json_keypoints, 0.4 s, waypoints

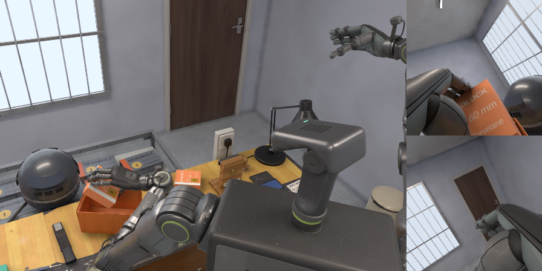R 700 -16 797, 4 91 -42, 99 3 16, 114, tips 18 -13 147, 25 124 148, 5 125 149, -15 125 145, -33 123 122. L 435 712 202, -7 74 -67, 19 -65 -74, 114, tips 17 12 146, 25 -128 147, 5 -123 149, -15 -124 145, -32 -115 127. Camera -501 81 1195, 80 21 -57, 29 -96 5
{"right": {"points": [695.2, -124.9, 847.6, 634.0, -18.2, 786.1, 766.3, -14.1, 808.2], "thumb": [17.8, -12.7, 147.0], "index": [25.1, 124.1, 148.4], "middle": [4.7, 124.6, 149.1], "ring": [-14.9, 125.1, 144.7], "little": [-33.4, 122.9, 122.4]}, "left": {"points": [443.3, 623.5, 282.5, 447.3, 668.3, 152.6, 422.1, 755.7, 251.3], "thumb": [17.4, 12.0, 146.4], "index": [24.8, -127.6, 147.1], "middle": [4.6, -123.3, 149.4], "ring": [-14.8, -124.3, 144.7], "little": [-32.3, -114.5, 126.6]}}

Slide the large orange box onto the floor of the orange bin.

{"right": {"points": [694.9, -125.2, 847.5, 633.8, -18.3, 786.2, 766.1, -14.3, 808.4]}, "left": {"points": [438.8, 653.4, 195.3, 448.6, 660.4, 60.6, 419.0, 765.1, 121.7], "thumb": [17.4, -20.0, 150.4], "index": [24.0, -102.0, 153.0], "middle": [5.4, -114.2, 150.4], "ring": [-14.6, -117.4, 146.4], "little": [-33.3, -118.2, 124.5]}}
